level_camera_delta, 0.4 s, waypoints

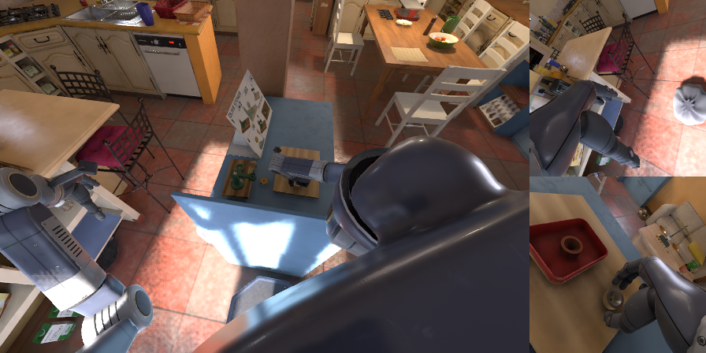R 160 767 485, 0 100 0, 96 0 28, 45, tips 14 17 124, 24 77 125, 6 77 125, -10 40 66, -21 39 59. L -452 454 234, 0 100 0, 58 0 -81, 96, tips 15 12 123, 21 -106 124, 4 -106 125, -13 -107 122, -28 -104 102. Base. Head -36 56. Camera 1663, 0 83 56, 100 0 0

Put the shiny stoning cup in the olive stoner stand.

R500500500500500500488t501506500i500497500m500497500r500500499l500500499 L500500500500500500500 B500500500 E500500
